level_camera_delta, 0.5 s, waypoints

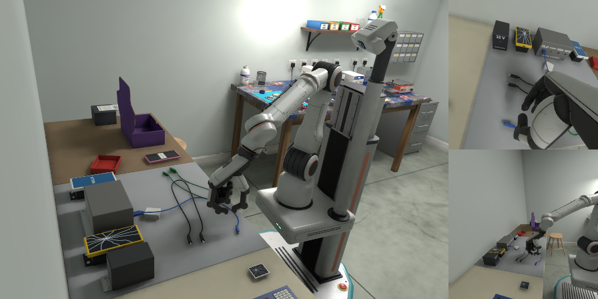R 76 668 905, 23 95 -22, -97 22 -6, 0, tips 25 51 153, 26 82 155, 9 62 104, -14 57 92, -30 56 83. Base. Camera 727, 4 44 90, 100 -8 0

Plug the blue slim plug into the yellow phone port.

R508550488518492490501t500499501i500500500m499500502r500500500l500499501 B500500500
